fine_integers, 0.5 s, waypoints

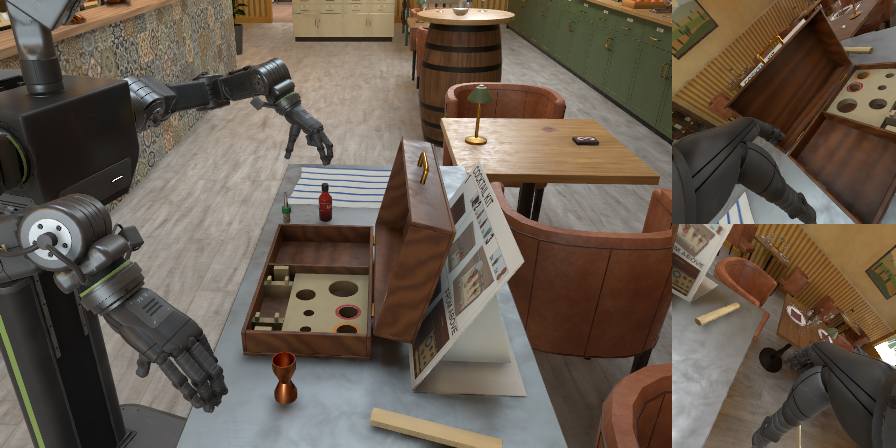R 574 -394 256, 0 0 -100, 100 0 0, 81, tips 13 -10 103, 18 89 104, 3 90 105, -11 90 102, -24 88 86. L 410 357 236, 0 -7 -100, -100 4 0, 81, tips 13 11 103, 20 -89 104, 5 -90 105, -9 -34 55, -18 -32 51. Base. Camera 909 -787 694, -31 84 -45, 94 35 -1
57419,-39356,25643,-22209,-22214,28,8060,1252,-1035,10329,1776,8898,10427,330,8962,10528,-1056,8990,10218,-2367,8784,8576,40975,35698,23602,21371,-22355,797,8060,1271,1061,10322,1966,-8901,10426,528,-8954,10524,-869,-3363,5550,-1810,-3232,5058,0,0,0

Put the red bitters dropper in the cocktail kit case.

57415,-39367,25596,-22208,-22214,18,8060,1252,-1034,10329,1776,8898,10428,330,8961,10529,-1056,8989,10218,-2367,8783,8577,44294,34473,21600,21721,-22319,234,8060,1268,1037,10330,1973,-8905,10425,534,-8955,10524,-874,-3370,5547,-1783,-3231,5041,0,0,0
